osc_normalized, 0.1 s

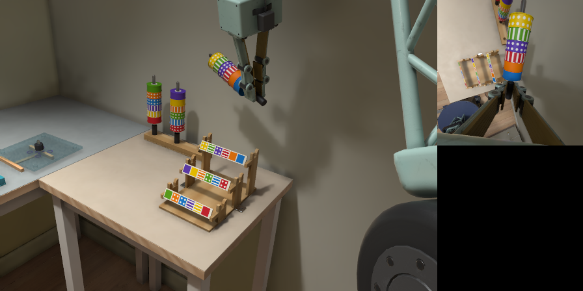R 512 -549 314, -2 -27 -96, -34 -90 26, 17. Base. Camera 100 252 596, 48 -76 -44, -83 -56 7

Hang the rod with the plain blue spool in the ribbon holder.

[-0.045, -0.014, -0.081, 0.074, 0.055, 0.075, 1.00, 0.000, 0.000, 0.000]
